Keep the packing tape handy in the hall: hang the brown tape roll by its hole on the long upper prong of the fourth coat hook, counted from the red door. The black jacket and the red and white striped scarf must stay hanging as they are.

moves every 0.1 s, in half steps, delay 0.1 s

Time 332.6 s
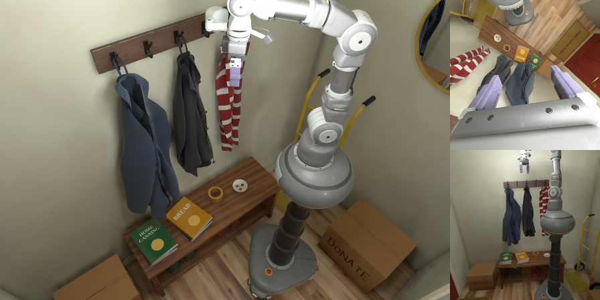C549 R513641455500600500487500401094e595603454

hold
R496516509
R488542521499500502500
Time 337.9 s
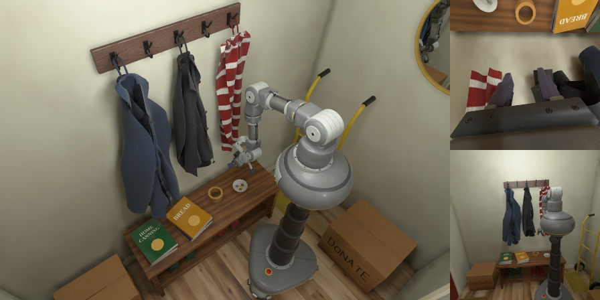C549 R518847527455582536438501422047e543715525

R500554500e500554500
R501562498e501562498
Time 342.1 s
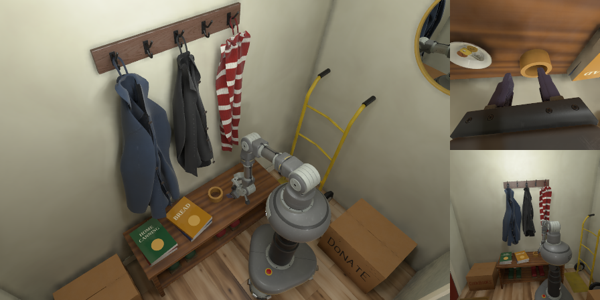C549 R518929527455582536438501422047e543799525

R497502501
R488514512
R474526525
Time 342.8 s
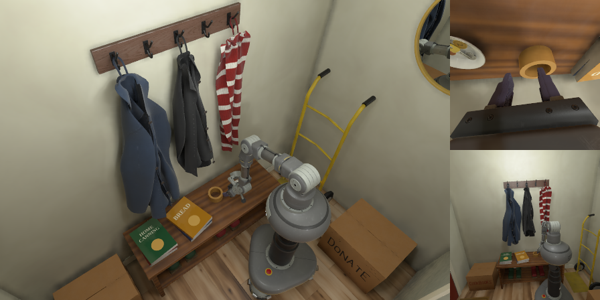C549 R511935534455582536438500422047e543803524

R442540559
R447552550
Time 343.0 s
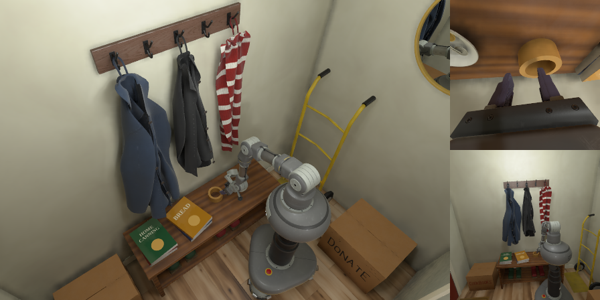C549 R505937540455582536438500422047e543805523

R456558539500500500500
R464556529
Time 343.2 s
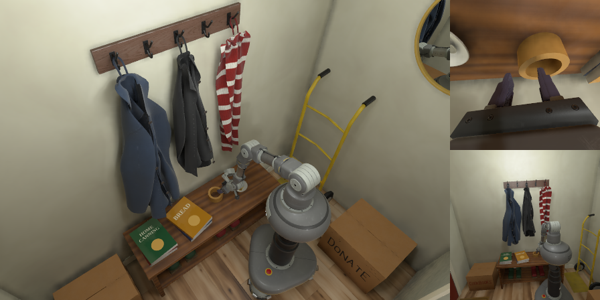C549 R501942544455582536438500422047e543809521

R472548522
R479538516
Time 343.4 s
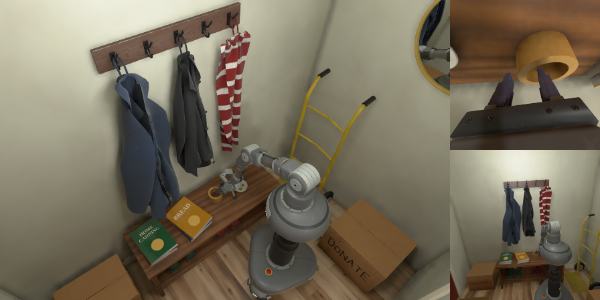C549 R498947547455582535438500422047e544815519

R486524511
hold
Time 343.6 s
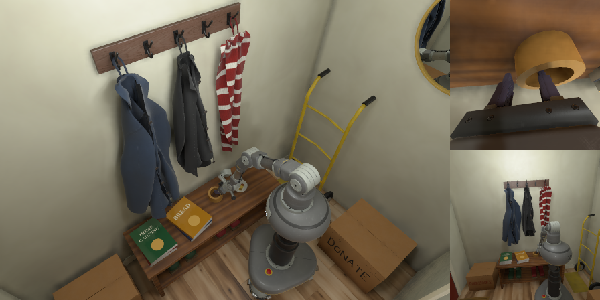C549 R496950548455582535438500422047e544820517

hold
R500500500500500500460
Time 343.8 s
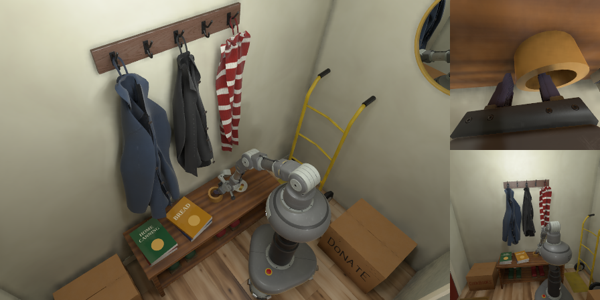C549 R496951548455582536438500422047e545822516

R502500501500500500460
R502500501500500500460
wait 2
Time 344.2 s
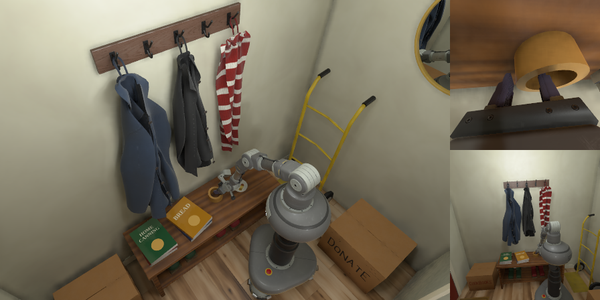C549 R496951548455582535438500422047e545822516

R500498500500500500467
hold
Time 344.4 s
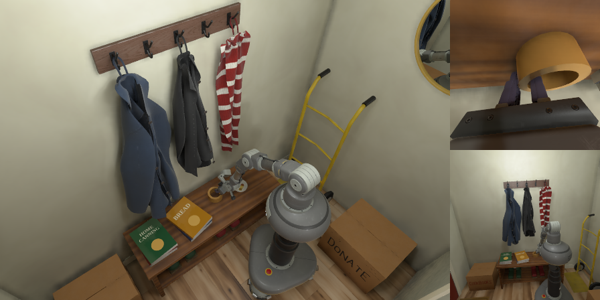C549 R496951548455582536438500422019e545822516

R500500500
hold
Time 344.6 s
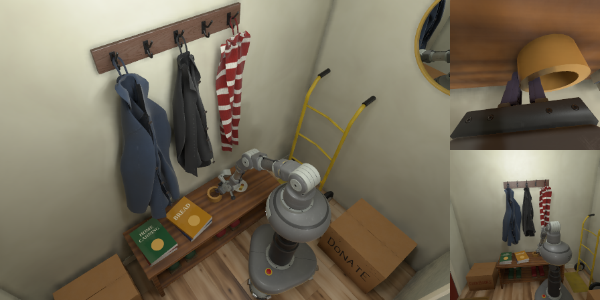C549 R496951548455582535438500422018e545822516

hold
R504488495
R512474488
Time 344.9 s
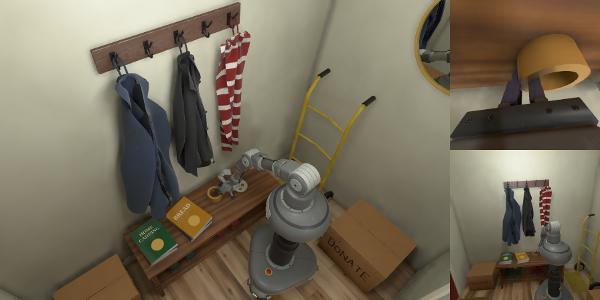C549 R496951548455582535438500422018e545822516

R527464477
R540462464
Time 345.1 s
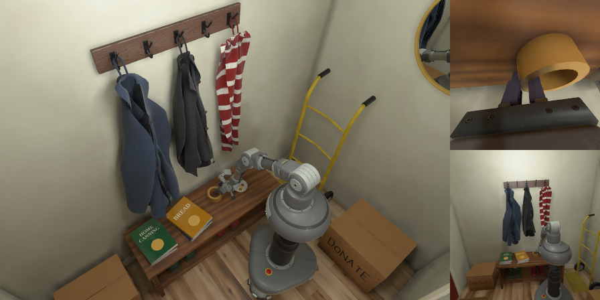C549 R497949547455582536438500422018e544818518

R555464451
R564466442
